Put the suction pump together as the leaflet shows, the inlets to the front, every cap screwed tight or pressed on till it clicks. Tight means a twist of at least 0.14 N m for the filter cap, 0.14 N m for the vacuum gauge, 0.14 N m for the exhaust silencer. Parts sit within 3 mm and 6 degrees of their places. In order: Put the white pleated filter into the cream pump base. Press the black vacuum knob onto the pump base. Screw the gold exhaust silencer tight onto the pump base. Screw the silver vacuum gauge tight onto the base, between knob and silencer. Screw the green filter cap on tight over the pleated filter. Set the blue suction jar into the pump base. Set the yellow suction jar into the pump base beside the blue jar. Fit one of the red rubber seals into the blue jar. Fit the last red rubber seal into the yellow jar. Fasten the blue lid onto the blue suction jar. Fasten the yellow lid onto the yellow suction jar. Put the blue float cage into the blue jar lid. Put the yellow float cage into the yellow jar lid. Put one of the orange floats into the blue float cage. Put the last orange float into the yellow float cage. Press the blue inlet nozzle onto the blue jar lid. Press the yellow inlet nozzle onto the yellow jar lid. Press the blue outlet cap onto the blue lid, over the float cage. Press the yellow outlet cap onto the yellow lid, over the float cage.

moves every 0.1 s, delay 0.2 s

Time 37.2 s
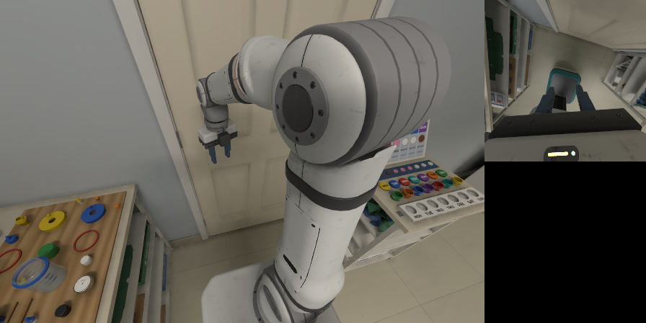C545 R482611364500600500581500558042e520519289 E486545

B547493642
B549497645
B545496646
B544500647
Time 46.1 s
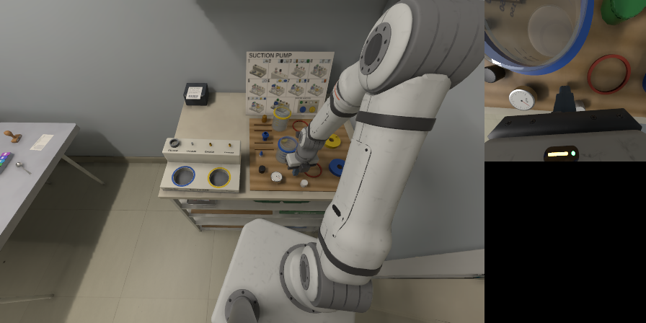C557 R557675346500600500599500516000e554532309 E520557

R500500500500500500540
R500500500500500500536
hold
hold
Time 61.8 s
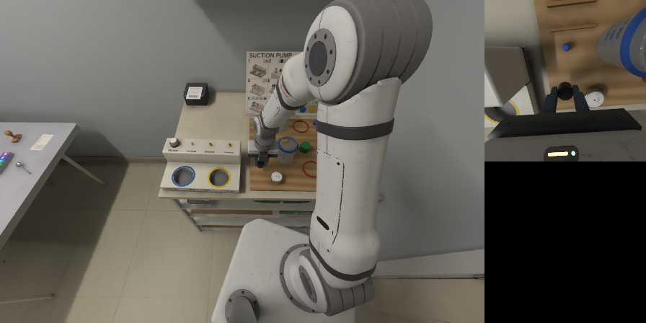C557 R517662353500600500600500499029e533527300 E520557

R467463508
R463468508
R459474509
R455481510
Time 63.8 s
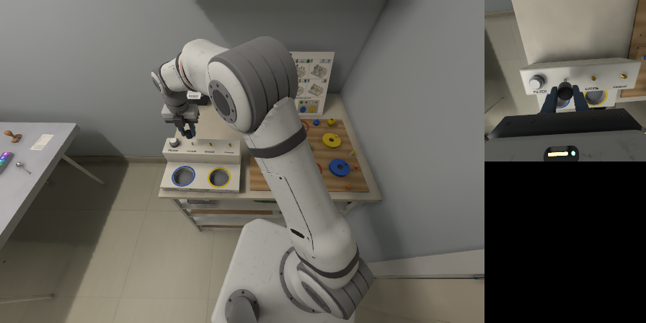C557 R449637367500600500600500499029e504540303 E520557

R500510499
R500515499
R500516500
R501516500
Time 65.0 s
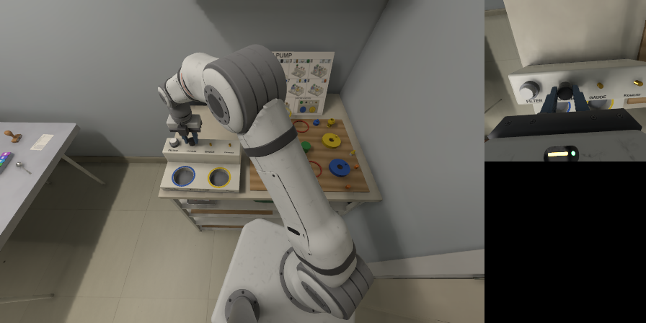C557 R449648367500600500600500499029e502544306 E520557

R500506500
R500506500
R500505500
R501506500
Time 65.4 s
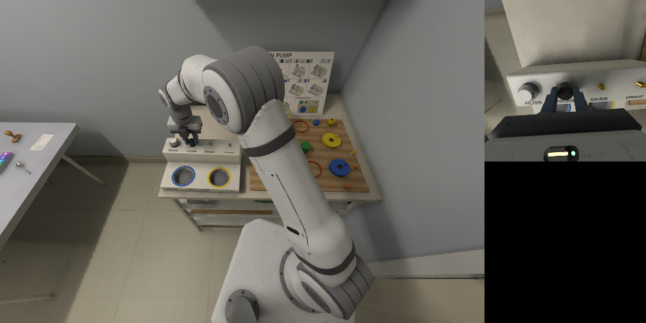C557 R449650367500600500600500499029e501545307 E520557

R501506500
hold
hold
R500500501
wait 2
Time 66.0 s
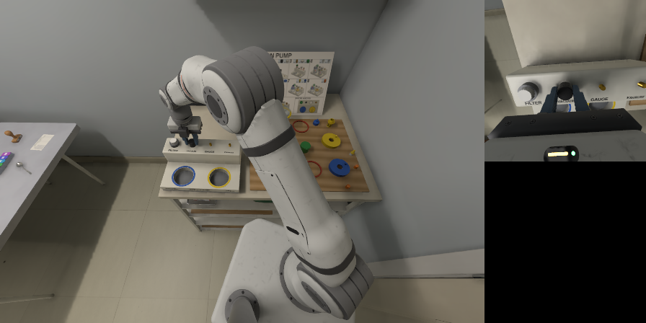C557 R449651367500600500600500499029e501545307 E520557

hold
R500500500
hold
hold
hold
R500500500500500500515
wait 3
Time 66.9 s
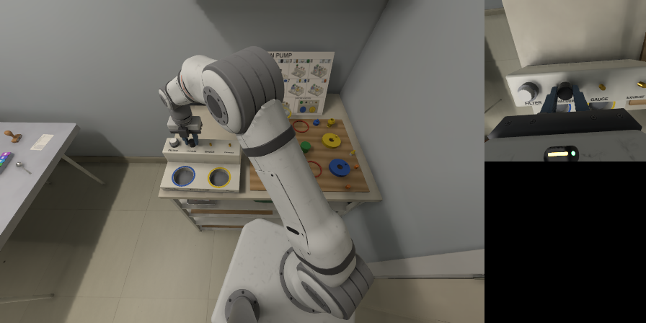C557 R449651367500600500600500499029e501545307 E520557

hold
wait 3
R500496500
R501492501500500500503
R506485504500498500500
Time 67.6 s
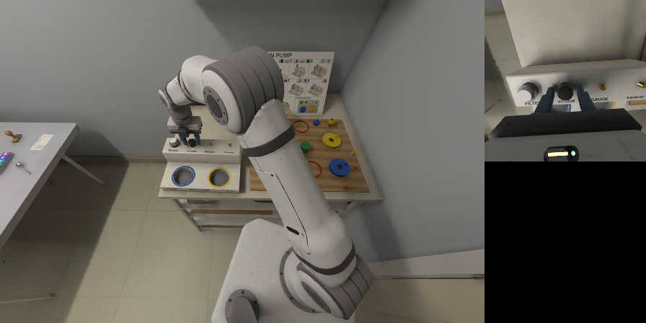C557 R449651367500600500600500499044e501545307 E520557

R513481509500494500497
R524485518500490500500
R534494525500488500500
R540502530500487500500
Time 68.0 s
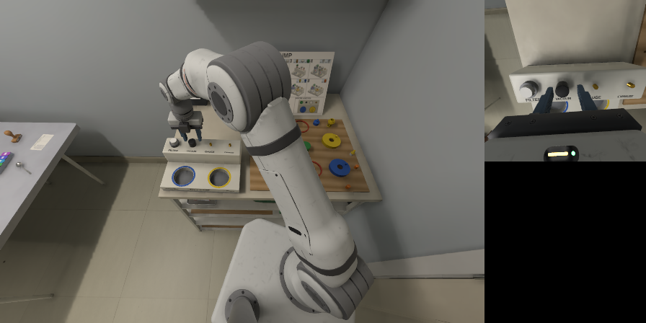C557 R453644370500600500600500505043e505542307 E520557

R541505530500486500500
R541507530500486500500
R541508530500486500500
R541508531500485500500
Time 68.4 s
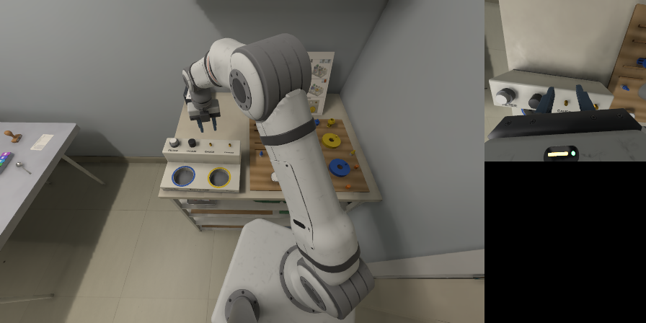C557 R468644381500600500597500523042e511543312 E520557

R541508530500485500500
R540510530500486500500
R540510530500486500500
R540511530500486499500
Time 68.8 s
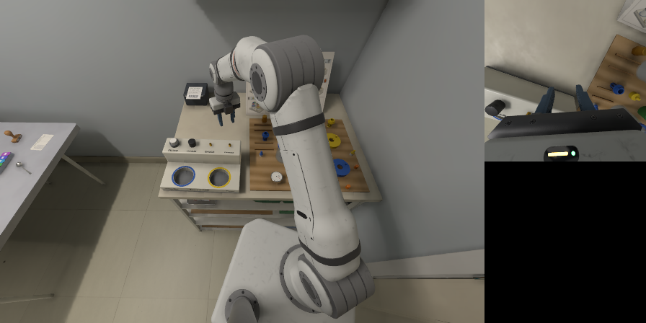C557 R488648397499600500589501546042e521548322 E520557

R541512529501486499500
R540513529501486500500
R540513530500486500500
R538514529500486500500
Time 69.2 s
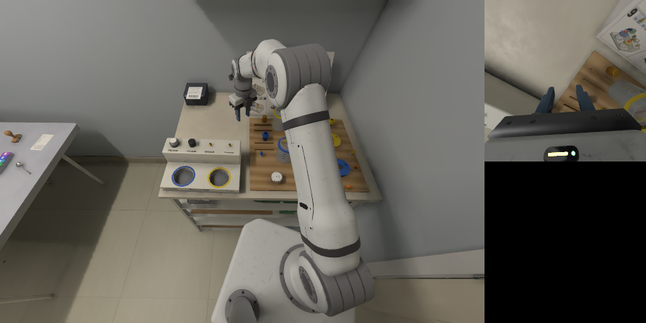C557 R503653408500600500579500562042e526553329 E520557

R536514527501487500500
R531511522501489500500
R525509518500491500500
R517507513500494500500
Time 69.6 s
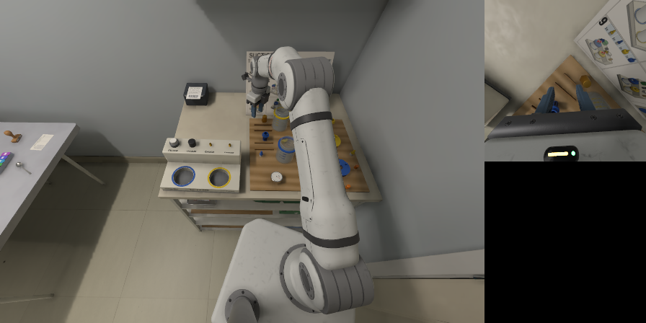C557 R520659421500600500564500577042e534563337 E520557

R512505509501496500500
R506502504
hold
hold
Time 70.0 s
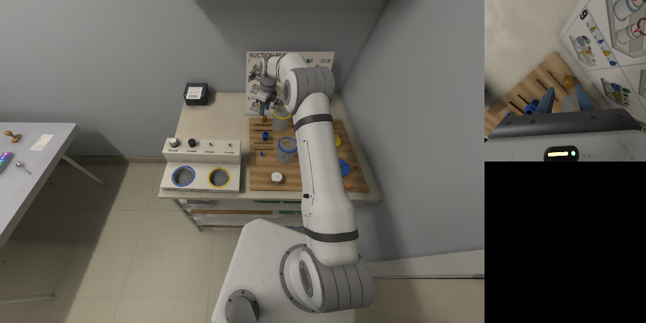C557 R529662428500600500555500583042e539570342 E520557

hold
hold
R500506500
R500513500
R501518501
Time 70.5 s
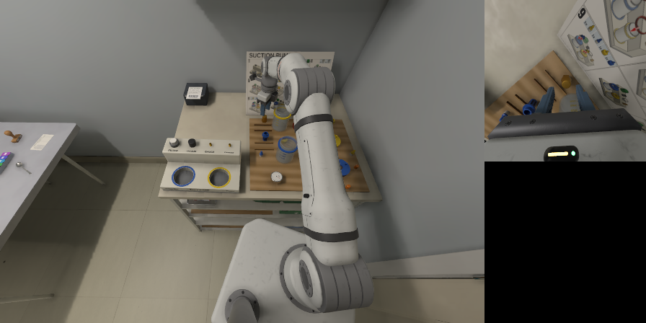C557 R529662428500600501555500583042e539570342 E520557

R501520501
R501519500
R501517500
R501513500
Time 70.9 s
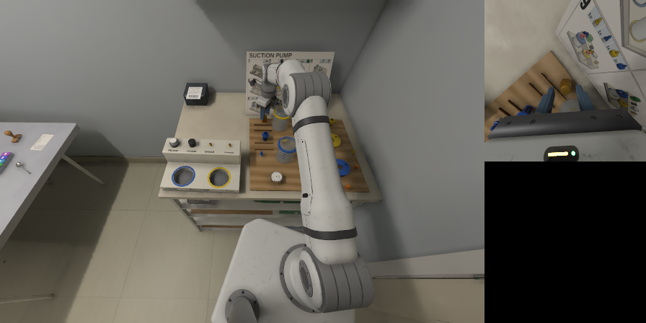C557 R529672428500600500555500583042e538575344 E520557

R500510500
R500505500
hold
hold
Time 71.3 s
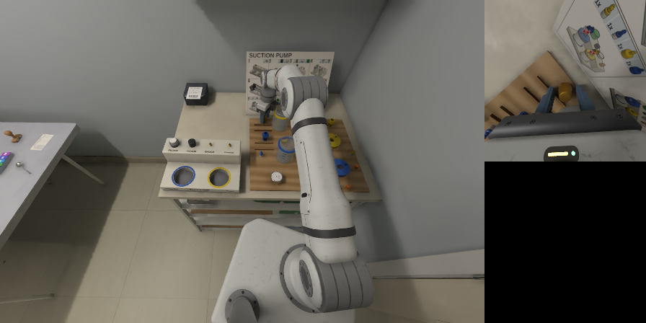C557 R529676428500600500555500583042e538577345 E520557

R500499500500500500460
R500500500500500500460
R500500500500500500460
R500500500500500500464
hold
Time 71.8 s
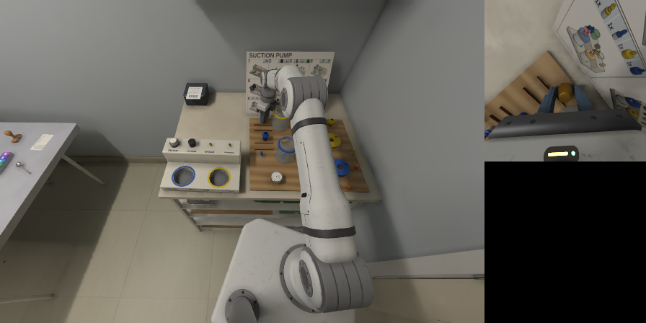C557 R529676428500600500555500583032e538577345 E520557

hold
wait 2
R500493500
R499485499
R496478494500498500500
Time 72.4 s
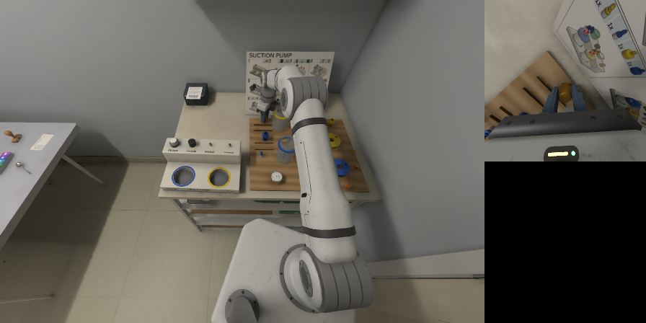C557 R529676428500600500555500583025e538577345 E520557

R491474486499496500500
R484472477499494500500
R478473468500493500500
R475474463500493500500
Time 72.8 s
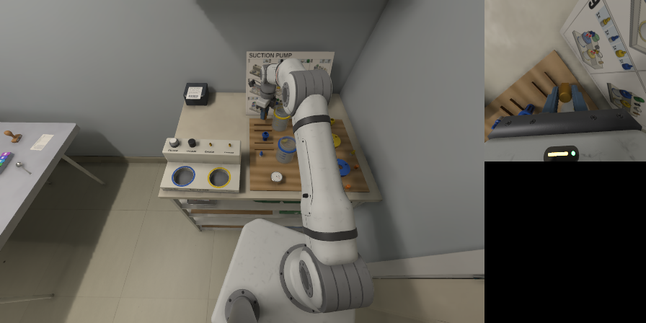C557 R527666424500600500552500586025e537566339 E520557

R474476461499493500500
R474478461499493500500
R473480460499492500500
R472481459500492500500
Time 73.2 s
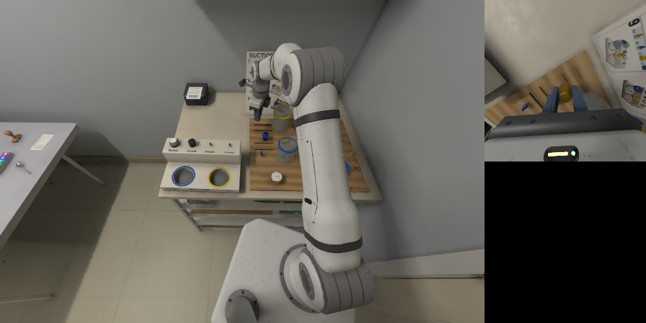C557 R517657410500600500543500590025e533554331 E520557

R472482459500493500500
R472482460499493500500
R473483460499493500500
R473484460499493500500
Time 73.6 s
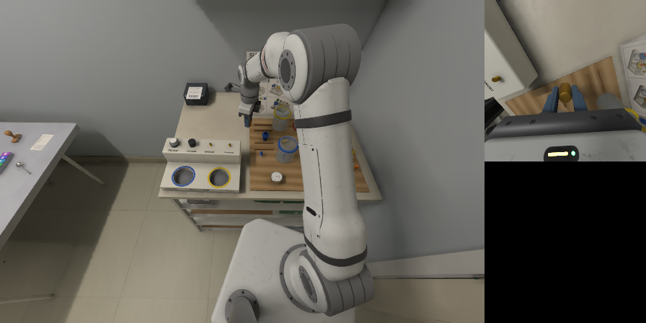C557 R505649393500600501533499594025e528541317 E520557

R474485462500493500500
R478487468500494500500
R483489474499495500500
R488492482499497500500
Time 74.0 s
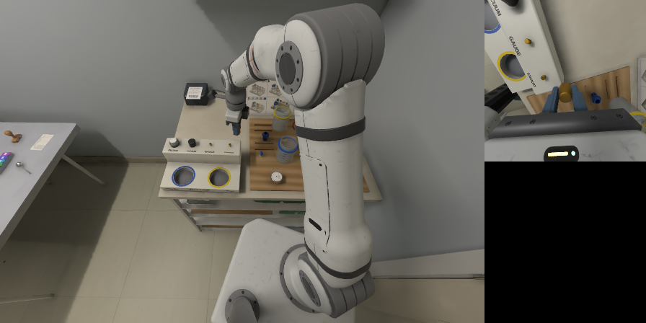C557 R494642375500600501522499597025e525532304 E520557

R492495488500498500500
R496497494
hold
hold
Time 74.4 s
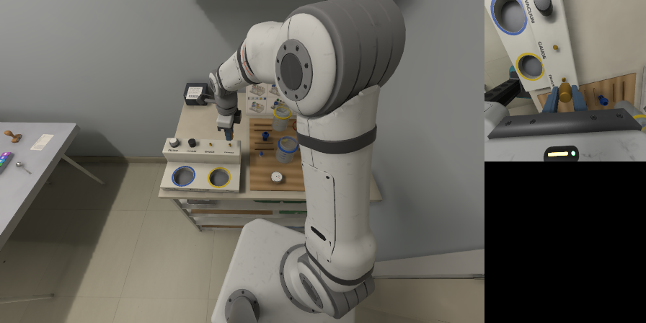C557 R488638366501600500517499599025e524528298 E520557

hold
hold
R499507500
R499514500
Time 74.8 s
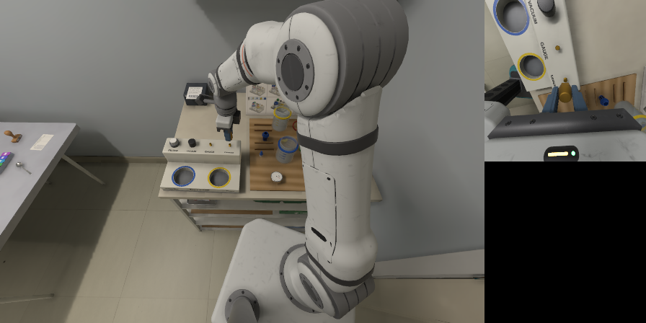C557 R488638366501600500517500599025e524528298 E520557

R500518500
R501518500
R501515500
R500511500
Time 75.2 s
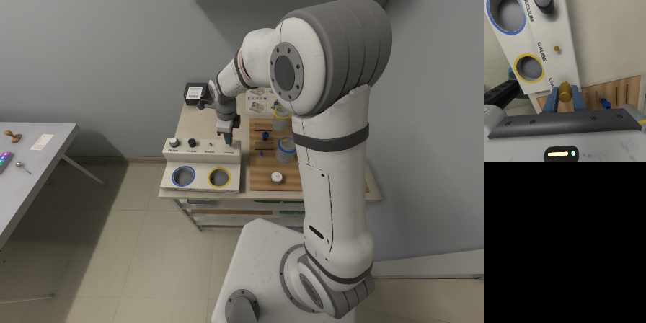C557 R488645366501600500517500599025e522530301 E520557

R500506500
hold
hold
hold
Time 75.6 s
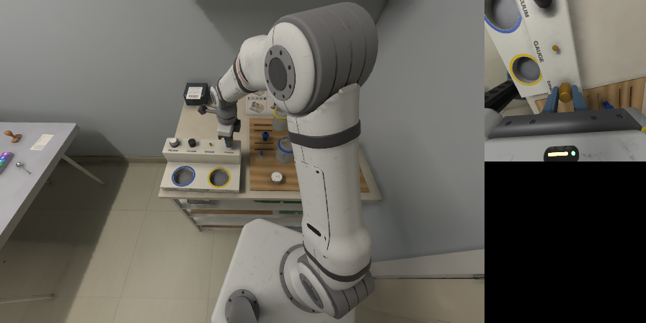C557 R488648366501600500517500599025e522532302 E520557

R500501500
R500503500
R500504500
R500503500500504500500
R500502500500523500500
R500502500500543500500
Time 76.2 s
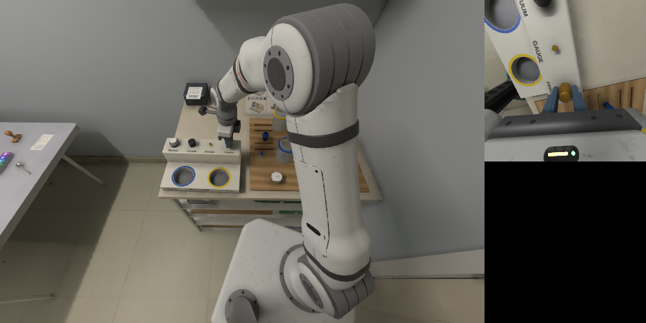C557 R488649366500600500518500598025e521532303 E520557

R500502500500552500500
R500502500500554500500
R500502500500555500500
R500502500500555499500
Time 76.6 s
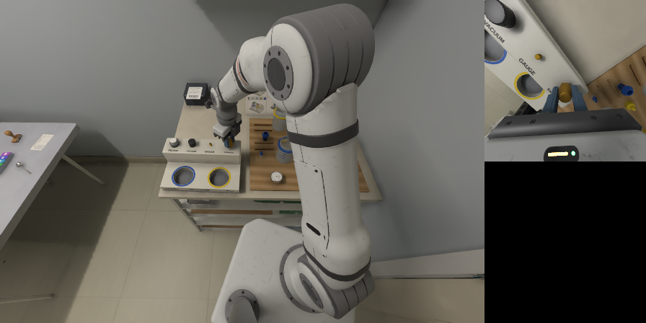C557 R488649366500600500564500576025e521532303 E520557

R500502500500555499500
R500502500501555499500
R500502500501555500500
R500502500500555500500
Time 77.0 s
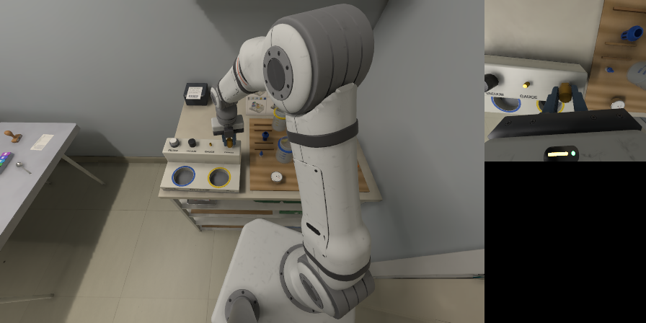C557 R487649366500600500600500495025e521532303 E520557

R500502500500555500500
R500502500500555500500
R500502500500555499500
R500502500500555499500
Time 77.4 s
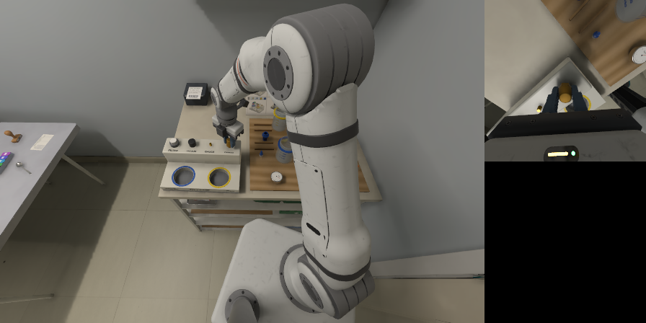C557 R487649366500600500564500423025e521532303 E520557

R500502500501555500500
R499502500501555500500
R500502500500555499500
R500502500500552500500
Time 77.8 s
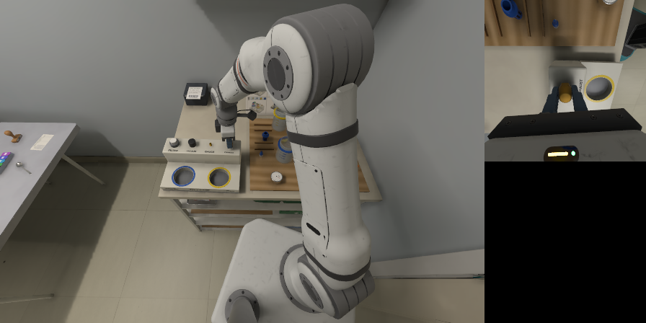C557 R487650366500600500498500400025e521532303 E520557

R500502500500537500500
R500502500500520500500
hold
hold
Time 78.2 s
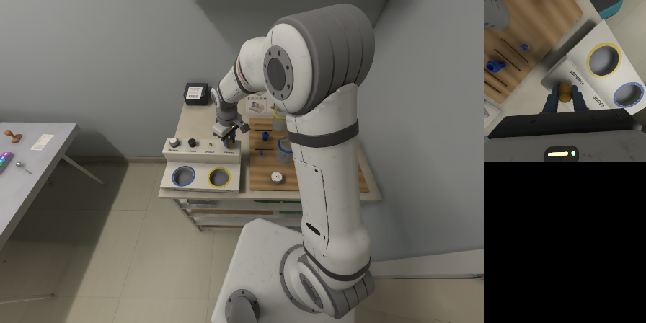C557 R487650366500600500434500425024e521532303 E520557

R500502500500501500500
hold
hold
R500500500
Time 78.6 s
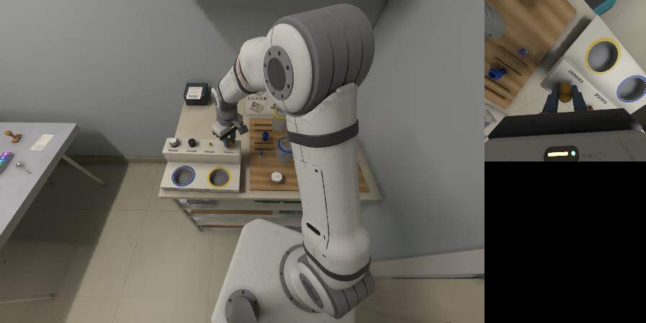C557 R487650366500600500429500430024e521532303 E520557

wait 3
R500500500500500500514
R500500500500500500511
hold
hold
